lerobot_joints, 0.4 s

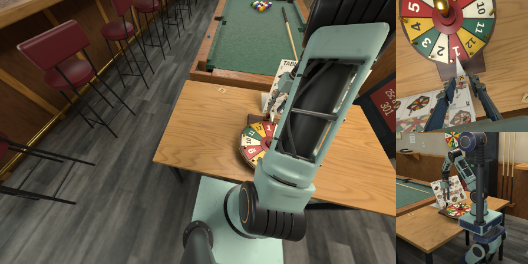R joints -6 34 -27 96 18 55 -31, 530 -127 139, 0 0 -100, -4 100 0, 38. Torso joints 340. Base. Camera -14 151 660, 50 12 -86, 24 -97 0
{"j1.pos": -5.7, "j2.pos": 34.1, "j3.pos": -27.2, "j4.pos": 95.8, "j5.pos": 18.3, "j6.pos": 54.6, "j7.pos": -30.5, "grip.pos": 28, "t1.pos": 339.5, "forward.pos": 0.0, "left.pos": 0.0, "turn_left.pos": 0.0}

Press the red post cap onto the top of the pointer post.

{"j1.pos": -5.7, "j2.pos": 34.0, "j3.pos": -27.2, "j4.pos": 96.0, "j5.pos": 18.3, "j6.pos": 54.5, "j7.pos": -30.6, "grip.pos": 5, "t1.pos": 339.5, "forward.pos": 0.0, "left.pos": -0.1, "turn_left.pos": 0.0}
